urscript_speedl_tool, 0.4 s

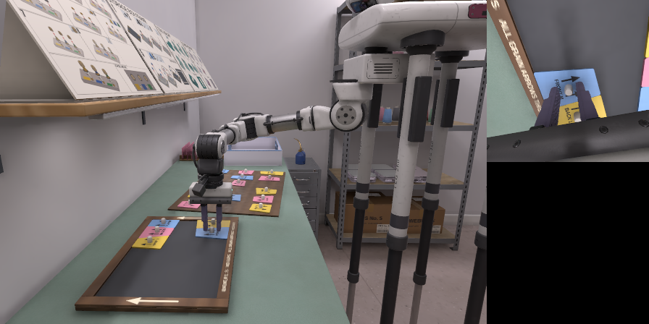R -89 374 795, -1 100 0, -100 -1 3, 26. Base. Camera 410, 0 23 97, 100 1 0

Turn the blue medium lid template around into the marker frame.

speedl(in_tool([-0.040, -0.001, -0.062, 0.02, -0.01, 0.20]), a=5)
rq_move(196)
set_base([0.000, 0.000, 0.000])
